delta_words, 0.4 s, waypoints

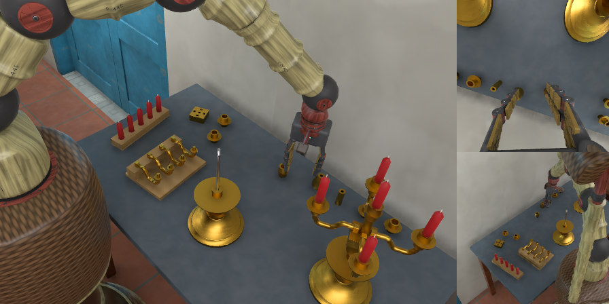R 242 830 813, 4 99 13, -94 -1 35, 64. Base. Camera 1700, 3 70 72, 100 -4 0

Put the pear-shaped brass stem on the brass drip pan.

R right 72 down 37 away 33 tipaway 9 tipright 4 B500500500
